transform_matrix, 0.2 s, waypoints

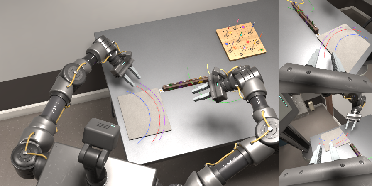R 537 -245 1062, -27 76 -59, 94 33 0, 26. L 661 41 855, -23 -73 -64, -95 30 0, 40. Base. Camera -308 -214 2483, 48 12 -87, 26 -96 2
right matrix: -0.197 0.943 -0.268 0.537 0.552 0.333 0.765 -0.245 0.810 0.003 -0.586 1.062; gripper: 0.026
left matrix: -0.190 -0.955 -0.230 0.661 -0.615 0.298 -0.730 0.041 0.766 0.002 -0.643 0.855; gripper: 0.040
base: 0.000 0.000 0.000

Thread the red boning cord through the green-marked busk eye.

right matrix: -0.197 0.943 -0.269 0.537 0.552 0.333 0.765 -0.245 0.810 0.003 -0.586 1.062
left matrix: -0.194 -0.952 -0.235 0.655 -0.613 0.305 -0.729 0.025 0.766 0.003 -0.643 0.838; gripper: 0.012
